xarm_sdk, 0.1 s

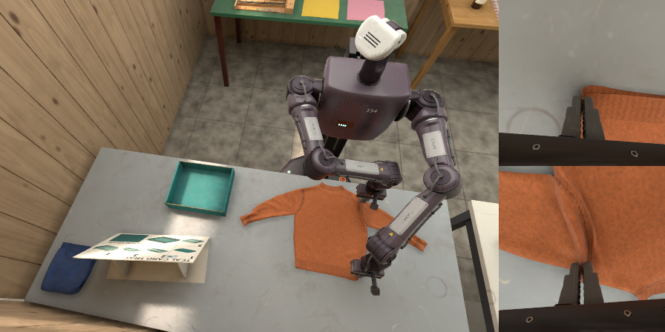R 301 143 35, 0 0 -100, 1 -100 0, 4. L 630 125 24, 10 1 -99, 1 -100 -1, 3. Base. Camera 840 -258 1231, -46 -11 -88, -18 98 -3
right.set_servo_cartesian([301.3, 142.6, 35.5, 180.0, 0.0, 0.8])
right.set_gripper_position(32)
left.set_servo_cartesian([629.6, 125.3, 23.9, -179.4, -5.8, 0.7])
left.set_gripper_position(21)
base.move(0.0, 0.0, 0.0)

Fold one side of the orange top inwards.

right.set_servo_cartesian([300.3, 134.3, 45.8, 181.0, 0.0, 0.8])
right.set_gripper_position(44)
left.set_servo_cartesian([630.0, 121.3, 29.8, -176.8, -7.1, 0.4])
left.set_gripper_position(35)
